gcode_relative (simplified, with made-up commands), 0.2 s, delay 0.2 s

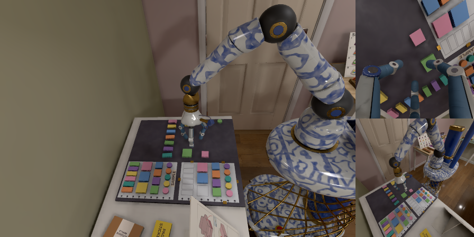R 533 -11 53, 1 20 -98, 89 45 10, 56, tips 0 -37 146, 31 18 146, -31 18 147. Base. Camera 473 565 715, 14 -72 -68, -99 -9 -11

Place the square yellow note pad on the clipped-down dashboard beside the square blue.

G91 G1 X7.9 Y-39.0 Z-2.3 A-0.5 B0.1 C-0.5 S56.0
